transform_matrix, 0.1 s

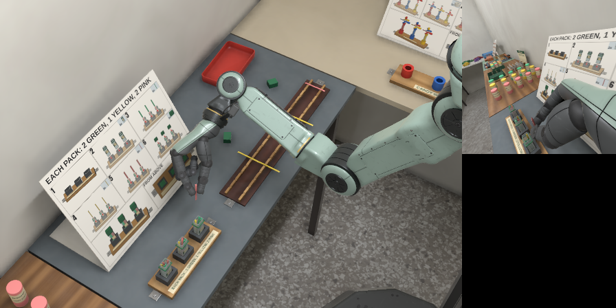R 602 114 143, -44 61 -66, 83 56 -4, 0, tips 19 46 148, 23 66 150, 8 53 83, -14 50 74. Base. Camera 132 928 1449, 26 -57 -78, -90 -43 1
matrix: -0.346 0.828 -0.441 0.602 0.563 0.559 0.608 0.114 0.750 -0.038 -0.660 0.143; gripper: 0.000; thumb: 0.019 0.046 0.148; index: 0.023 0.066 0.150; middle: 0.008 0.053 0.083; ring: -0.014 0.050 0.074
base: 0.000 0.000 0.000

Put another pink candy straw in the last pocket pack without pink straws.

matrix: -0.333 0.834 -0.440 0.603 0.560 0.550 0.620 0.118 0.759 -0.040 -0.650 0.144; thumb: 0.020 0.050 0.148; index: 0.023 0.062 0.149
